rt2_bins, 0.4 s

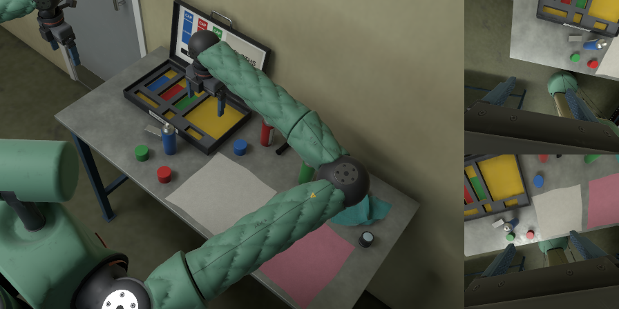R 646 60 371, 0 0 -100, 0 -100 0, 109. L 484 506 410, 3 0 -100, -1 -100 0, 100. Base. Camera -34 -569 1317, 49 37 -79, 64 -77 3

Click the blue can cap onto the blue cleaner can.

0 162 123 86 128 128 128 70 147 124 96 123 100 116 70 128 128 128
